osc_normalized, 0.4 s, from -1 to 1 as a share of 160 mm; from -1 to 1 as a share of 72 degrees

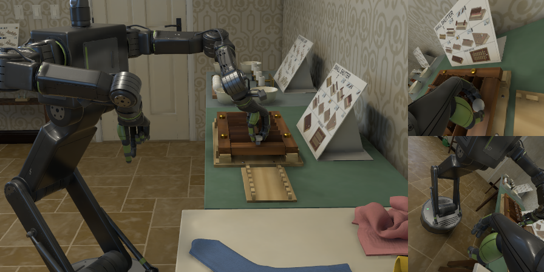R 424 -280 151, 0 0 -100, -54 84 0, 26, tips 15 26 124, 23 68 126, 7 67 125, -10 41 66, -21 39 60. L 558 226 79, 0 -1 -100, -27 -96 1, 24, tips 15 -26 124, 24 -65 126, 6 -65 125, -10 -41 65, -21 -39 59. Base. Camera 1230 -1243 588, -49 82 -30, 86 51 -2

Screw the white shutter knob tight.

[0.001, -0.002, -0.001, 0.000, 0.000, 0.000, 0.46, 0.000, 0.000, 0.000, 0.000, 0.000, 0.000, 0.000, 0.000, 0.000, 0.000, 0.000, 0.000, 0.000, 0.000, 0.000, 0.002, 0.003, -0.001, -0.001, 0.003, -0.416, 0.84, 0.003, -0.029, -0.012, -0.001, 0.016, -0.004, 0.002, 0.017, -0.006, 0.000, 0.000, -0.016, 0.005, 0.000, -0.014, 0.000, 0.000, 0.000]
